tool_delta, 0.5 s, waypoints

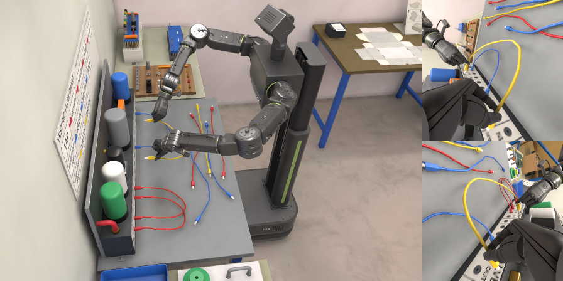R -230 1141 1320, -58 81 4, 15 15 -98, 0, tips 11 35 105, 14 48 107, 6 38 52, -9 36 47, -19 36 43. L -195 1141 1069, -53 83 -18, 11 -14 -98, 0, tips 11 -32 105, 14 -47 106, 6 -38 52, -8 -36 47, -18 -36 42. Base. Camera 1279, 3 69 72, 100 -4 0

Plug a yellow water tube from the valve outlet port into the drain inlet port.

R509513578497500499501t504525489i504473487m500499501r500500500l500500500 L508492578502499501500t503477490i504524488m500500500r500500500l500500500 B500500500
